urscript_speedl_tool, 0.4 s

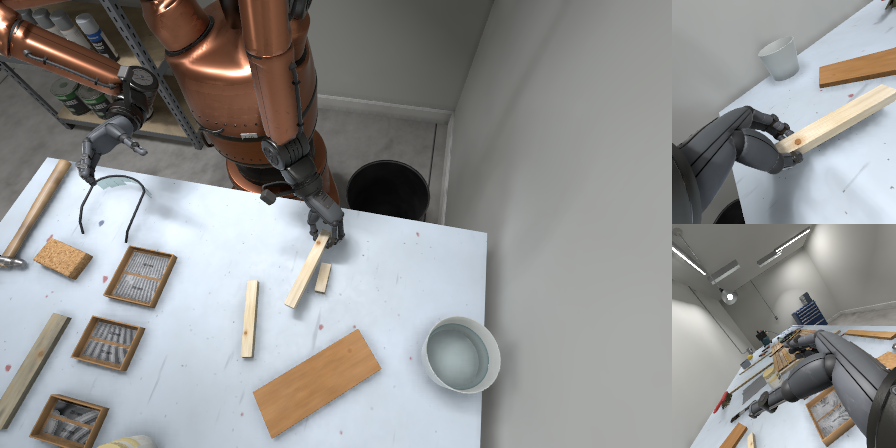R -426 489 379, 58 1 -81, -81 -12 -58, 81, tips 13 -10 103, 18 89 104, 3 90 105, -11 90 102. L -61 685 304, -17 91 -38, -91 0 41, 18, tips 12 -23 105, 20 -54 105, 5 -54 105, -8 -35 47. Camera 749, -4 89 45, 100 5 0

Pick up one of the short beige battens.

speedl(in_tool([0.000, 0.000, 0.000, 0.00, 0.00, 0.00]), a=5) # right
rq_move(0) # right
set_thumb([0.000, 0.000, 0.000]) # right
set_index([0.000, 0.000, 0.000]) # right
set_middle([0.000, 0.000, 0.000]) # right
set_ring([0.000, 0.000, 0.000]) # right
speedl(in_tool([-0.039, -0.088, 0.046, 0.20, 0.00, -0.47]), a=5) # left
rq_move(246) # left
set_thumb([0.000, 0.000, 0.000]) # left
set_index([0.000, 0.000, 0.000]) # left
set_middle([0.000, 0.000, 0.000]) # left
set_ring([0.000, -0.004, -0.004]) # left
